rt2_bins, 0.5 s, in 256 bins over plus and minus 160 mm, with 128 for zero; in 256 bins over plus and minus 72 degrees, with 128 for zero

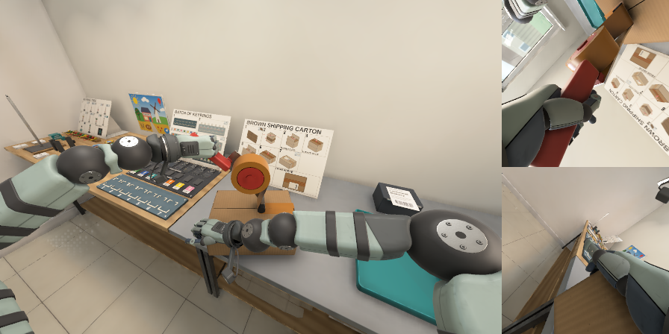R 403 227 48, 10 35 -93, 23 90 37, 0, tips 54 80 67, 19 68 88, 4 71 93, -11 67 89. L 544 237 307, 99 -3 -14, 3 100 -2, 0, tips 43 -55 84, 15 -37 100, 5 -21 67, -5 -18 64. Base. Head 15 31. Camera 140 26 496, 83 22 -51, 26 -97 0

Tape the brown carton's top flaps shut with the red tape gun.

0 128 128 128 128 128 128 255 128 128 128 128 128 128 128 128 128 128 127 127 116 172 117 119 125 128 254 128 128 128 128 128 128 128 128 128 128 128 128 128 128 128 128 128
